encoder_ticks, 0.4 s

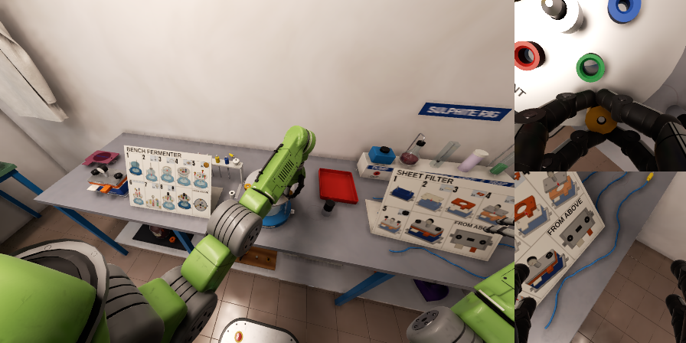R joints 49 -5 80 61 131 127 -131, 425 -613 1119, 33 -47 -82, -82 -57 0, 126, tips 18 -74 147, 18 74 147, -18 74 147, -18 -74 147. L joints -23 23 71 14 128 138 -73, 573 -15 1006, 0 0 -100, 72 -70 0, 0, tips 21 3 144, 18 -11 146, -18 0 143, -18 12 147. Torso joints 719. Base. Camera 113 14 1568, 69 15 -70, 21 -98 0
2602,1994,2960,2746,3539,3497,560,126,18,-74,147,18,74,147,-18,74,147,-18,-74,147,1784,2314,2856,2203,3500,3617,1212,0,21,3,144,18,-11,146,-18,0,143,-18,12,147,719,0,0,2048

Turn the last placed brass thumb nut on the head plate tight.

2602,1991,2965,2741,3541,3493,563,126,18,-74,147,18,74,147,-18,74,147,-18,-74,147,1784,2321,2853,2194,3503,3611,898,1,18,8,146,18,-8,145,-18,-7,146,-18,8,145,718,0,0,2048
